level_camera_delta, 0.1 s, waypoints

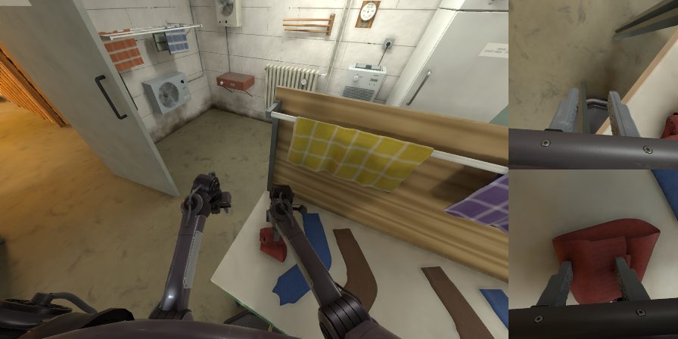R 91 681 316, -1 98 -20, -5 -20 -98, 50. L -138 628 385, 7 98 16, 100 -8 5, 34. Base. Head 9 45. Camera 1524, 0 71 71, 100 0 0

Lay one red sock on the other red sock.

R499500495 L501500500500499499500 B500500500 E501498
